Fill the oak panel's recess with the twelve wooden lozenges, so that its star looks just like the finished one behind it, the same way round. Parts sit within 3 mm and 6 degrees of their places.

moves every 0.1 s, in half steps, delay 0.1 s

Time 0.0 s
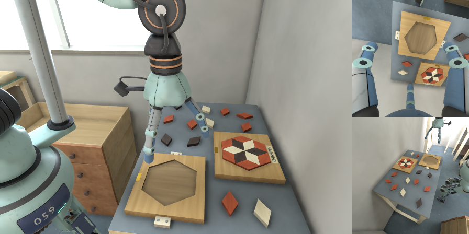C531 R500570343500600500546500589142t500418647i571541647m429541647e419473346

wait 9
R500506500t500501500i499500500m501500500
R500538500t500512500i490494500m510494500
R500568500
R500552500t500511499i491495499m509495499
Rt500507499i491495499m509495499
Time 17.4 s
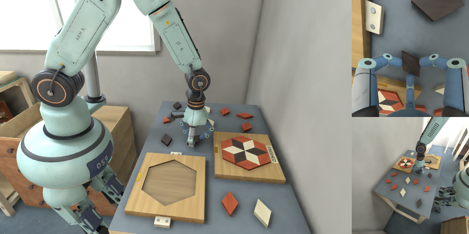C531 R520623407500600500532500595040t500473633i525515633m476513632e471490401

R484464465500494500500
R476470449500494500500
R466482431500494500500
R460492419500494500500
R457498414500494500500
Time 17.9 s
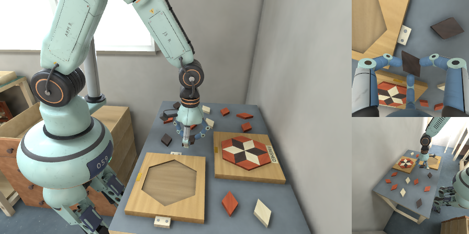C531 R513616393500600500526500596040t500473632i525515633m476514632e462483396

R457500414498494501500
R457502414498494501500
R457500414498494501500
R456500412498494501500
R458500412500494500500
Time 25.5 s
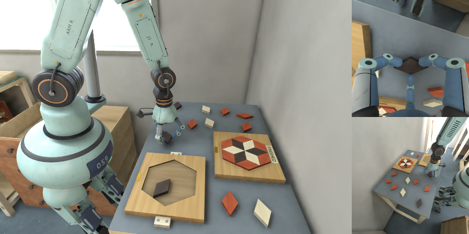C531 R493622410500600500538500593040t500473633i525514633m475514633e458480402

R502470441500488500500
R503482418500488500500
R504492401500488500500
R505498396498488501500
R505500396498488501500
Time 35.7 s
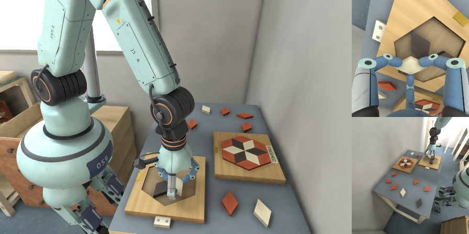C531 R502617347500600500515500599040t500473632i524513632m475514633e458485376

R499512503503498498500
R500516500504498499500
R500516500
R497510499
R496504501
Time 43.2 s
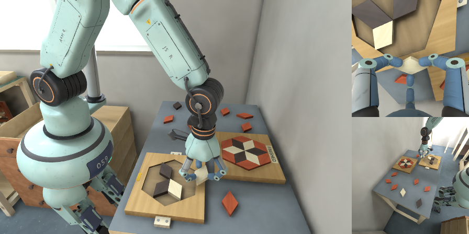C531 R518616356501600500585500553039t500474632i524513633m475514633e466489379

R437504539501520502500
R452506529501518502500
R469506518501514502500
R485504510500508500500
hold
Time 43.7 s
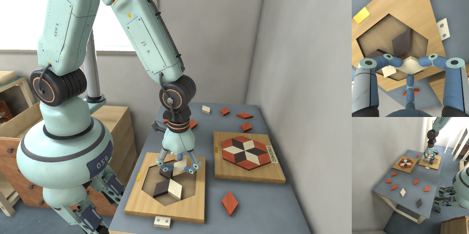C531 R504617364500600500593500538039t500474632i524513633m475514633e459483383

R498500501501500502500
hold
hold
R499508498499504498500i496500499m506499498
R497516499498506497500
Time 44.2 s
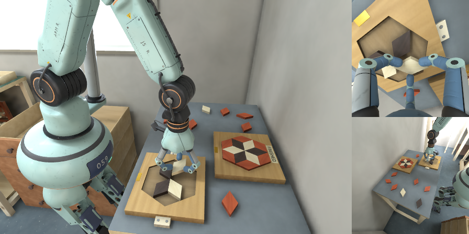C531 R504617364500600500593500537039t500474632i524513633m475514633e459483384

R497518499
R500516500499500498500
R499510498499500498500
R496506501t500500501
hold
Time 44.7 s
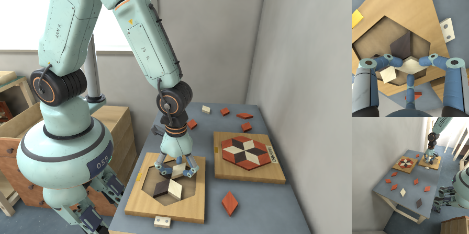C531 R504621364502600499594499535039t500474632i525513633m475515633e460484383

R498502501
R498504501t500501499
R500506500t500501499i497500499m503498498
R500504500i499500500m501499500
Rt500499500i501501500m499500500
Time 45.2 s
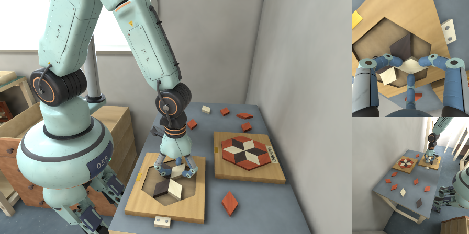C531 R503622364502600499594499535040t500473633i524513633m476515633e461484383

Rt500497500i503502500m497501500
hold
Rm498501500
Ri501500500
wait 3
R501490502t500498501i501501500m499501500
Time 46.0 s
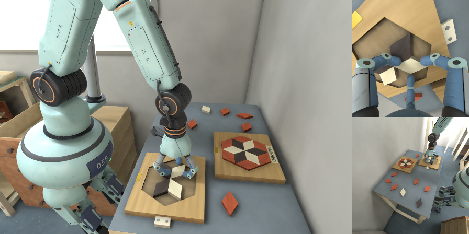C531 R503622364502600499594499535045t500470633i527515633m473516633e461485383

R502480506
R506476520t500498500
R513480537498502501500m500500499
R522488558m500499499
R528496575
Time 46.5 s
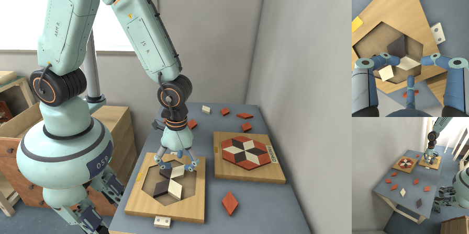C531 R505618369502600498594499534048t500468633i528516633m472517633e458482386

R531500590
R535500599
R536500601503502501500
R537500603
R537500603
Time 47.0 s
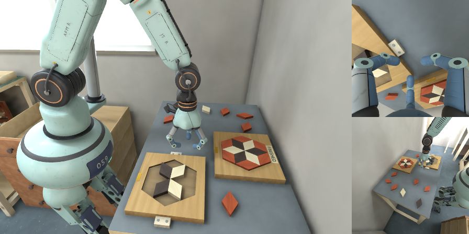C531 R513617394501600498594500533048t500468633i528516633m472516633e463483396

R536500604
R536500601
R536502601
R536500601503502501500
R537500603
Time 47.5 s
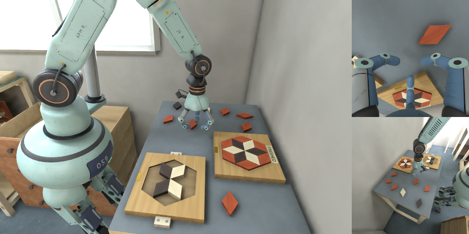C531 R522617419501600498594500533048t500468633i528516633m472516633e469488408

R537500603
R536500604
R536500604
R536502601
R535502592503502501500
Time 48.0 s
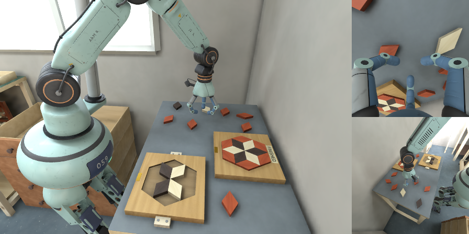C531 R532617448500600499595500532048t500468633i528516633m472516633e475496422

R530500577
R522502558
R513506542
R506504520
R502500506
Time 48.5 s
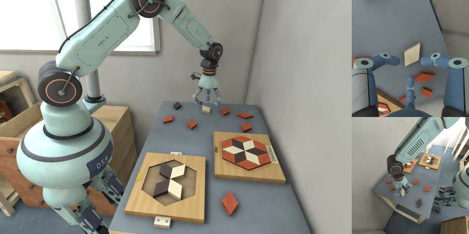C531 R540618470500600500595500531048t500468633i528516633m472516633e480505432

R500500500500500500500
hold
hold
R497514499
R497528499
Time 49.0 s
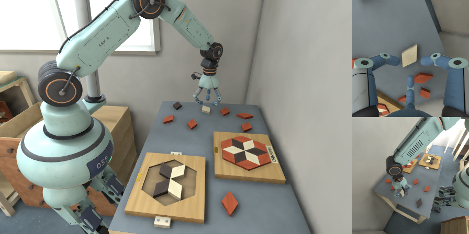C531 R540618471500600500595500531048t500468633i528516633m472516633e480506433

R497534499
R497532499
R498524501
R498516501
R500508500
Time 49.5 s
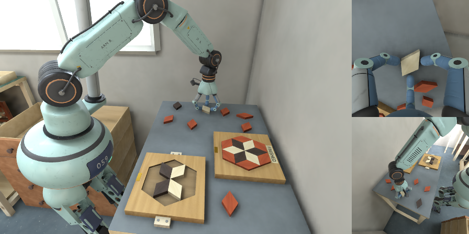C531 R540626471500600500595500531048t500468633i528516633m472516633e482509434

hold
hold
Rt500504500i496498500m504497500
hold
Rm504497500
Rt500504500i495497500m504498500
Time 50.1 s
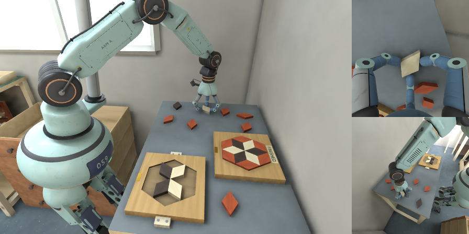C531 R540627471500600500595500531043t500471633i526514633m475514633e482510434

Rt500503499i498499499m501500499
Rt500504498i496498497m503498498
hold
hold
R500488500i497497498
R499478498
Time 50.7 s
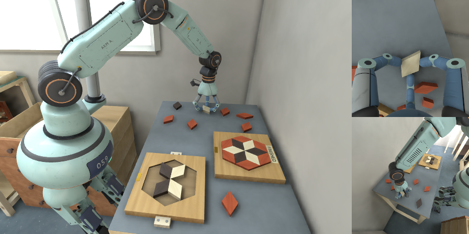C531 R540626471500600500595500531040t500472633i524515633m476514633e482510434

R494468492500492500500
R489462481500482500500
R483462463500478500500
R476470446500476500500
R466482427500476500500
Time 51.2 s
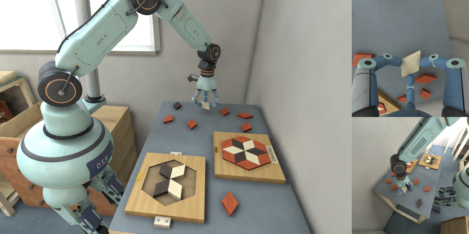C531 R538618466500600500591500541040t500472633i524515633m476514633e478502430

R459494414500478500500
R456500409498478501500
R455500407498478501500
R457500406498476501500
R457500406500476500500
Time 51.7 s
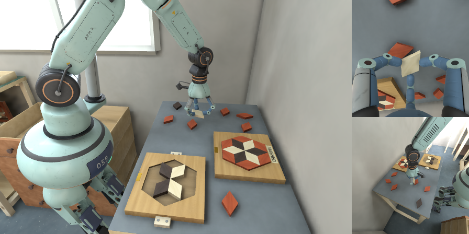C531 R525616441501600500578499562040t500472633i524515633m476514633e471491418

R456500409500478500500
R456500409498478501500
R455500407498478501500
R456498409498478501500
R456498409498478501500
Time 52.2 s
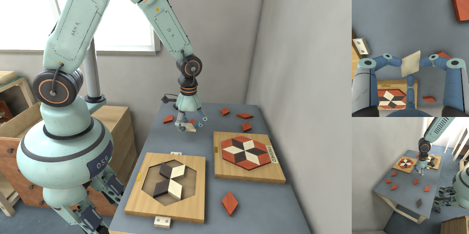C531 R513616415501600501563499578040t500472633i524515633m476514633e463484405

R457500406498478501500
R457500406498478501500
R456500409498476501500i498496499
R456500409498476501500
R458500408500478500500
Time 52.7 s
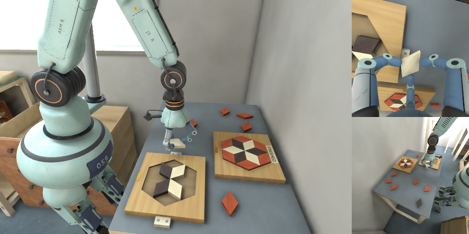C531 R501616389500600500544500590040t500472633i524515633m476514633e456479395

R457500406498478501500
R458500408498476501500
R462502417498476501500
R467506428498478501500
R475508445498480501500
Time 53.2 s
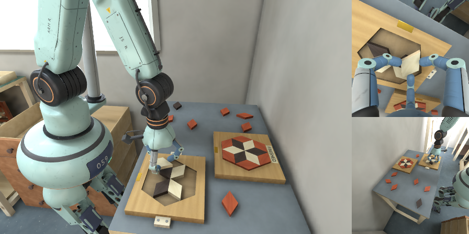C531 R491616367500600501526499597040t500472633i525514633m476515633e451478386

R484506462498484501500
R492504481498490501500
hold
hold
hold
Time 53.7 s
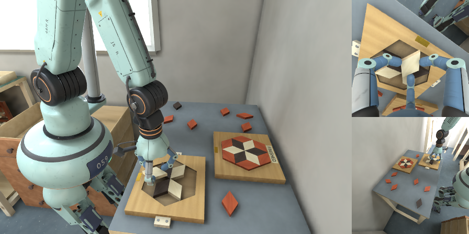C531 R486617359500600500514500599040t500472633i525514633m476515633e451479382

R503508501497502499500
R504514499496502501500
R503516501496500501500
R503514501497500499500
R506510501
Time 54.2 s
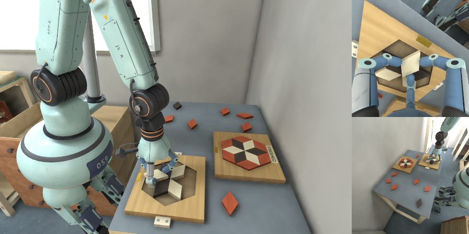C531 R487620359499600497515503599040t500472633i525514633m476515633e453480381

R509506499
R506502498
R504500499
R503504501
R500506500t500503499i498498499m501497499
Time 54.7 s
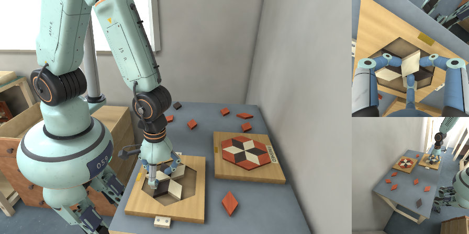C531 R489621358500600497515503599040t500472633i525514633m476515633e455481381

Rt500501500i499499500m500499500
Rt500499500i501501500m499501500
Rt500497500i502501500m498502500
hold
Rm498501500
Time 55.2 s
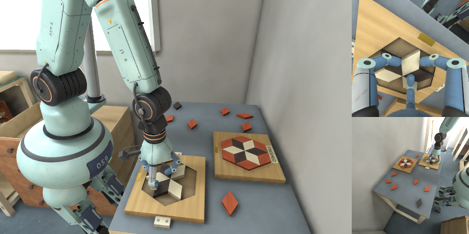C531 R489622358500600497515503599043t500470633i526515633m475515633e455482380

Rm499500500
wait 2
R501490502t500499500i502501500m499501500
R502480506500502500500
R502476521500506500500m499500500
R502480539500510500500i500500499m499500500
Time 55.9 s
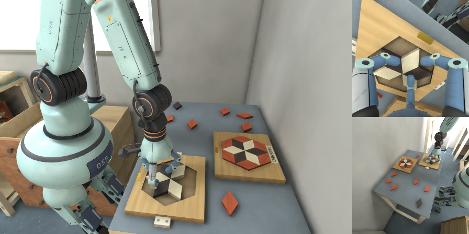C531 R489620359500600497516503599047t500468633i528516633m473516633e454480382

R508488562500510500500t500500499
R511496582502510499500
R513500595502512499500
R514500604502512499500
R513500609503510501500
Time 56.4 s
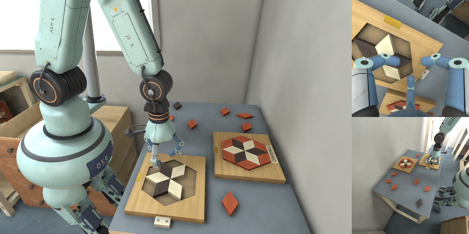C531 R491617377500600497525503597048t500468632i528516632m473516633e451478390

R513500609503510501500
R515500608502510499500
R516500610502512499500
R513502609503512501500
R513502609503510501500
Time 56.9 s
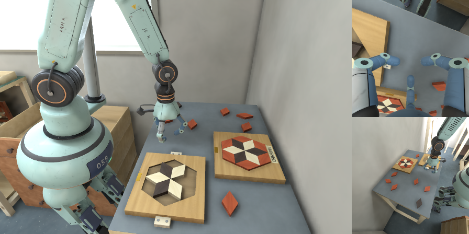C531 R495617407500600497535503594048t500468632i528516632m473516633e454478401

R516500610502510499500
R516500610502512499500
R513500609503512501500
R513502609504510499500
R516502610504510499500
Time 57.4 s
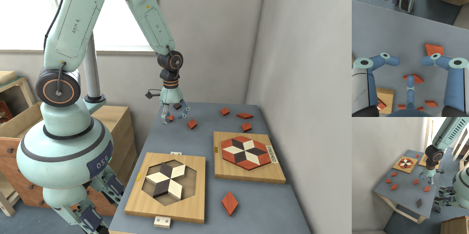C531 R498617437500600497545502589048t500468632i528516632m473516633e458481414

R516500610503510501500
R516500610502510499500
R513500606502512499500
R512500598503512501500
R511502584503510501500
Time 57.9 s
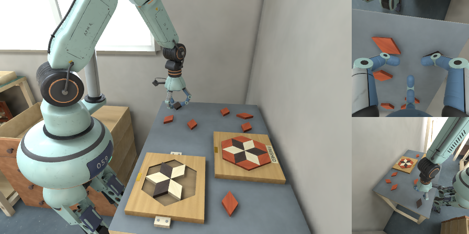C531 R502617467500600498554501584048t500468632i528516632m473516633e462487429

R508504562502508499500
R506506542502508499500
R503504522
hold
hold
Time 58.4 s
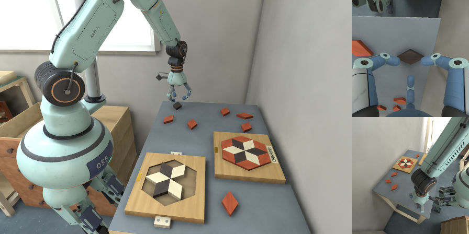C531 R504618483500600499560501580048t500468632i528516632m473516633e464492438

hold
R499514498
R496528498
R496534498500498500500
R496532498
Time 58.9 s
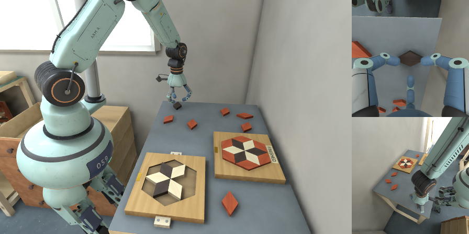C531 R504621482500600500560500580048t500468632i528516632m473516633e465494439

R499524498
R500516500
R500508500
hold
hold
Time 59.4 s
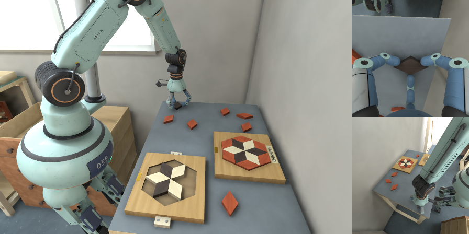C531 R503627482500600500560500580048t500468632i528516632m473516633e467497441

Rt500504500i496498500m504497500
hold
Ri496498500m504497500
Rt500504500i496498500m504497500
Ri501500500m500500499
Rt500503499i497498498m503498498
